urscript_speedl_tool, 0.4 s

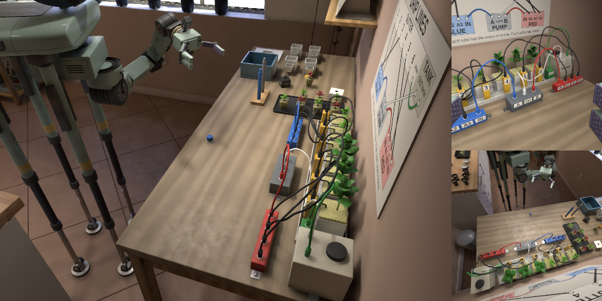R -64 418 1006, 64 22 -74, -76 0 -65, 120. Base. Camera 724, -1 63 78, 100 1 0

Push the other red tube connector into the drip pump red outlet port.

speedl(in_tool([0.057, -0.063, -0.061, 0.23, 0.17, -0.04]), a=5)
rq_move(0)
set_base([0.000, 0.000, 0.000])
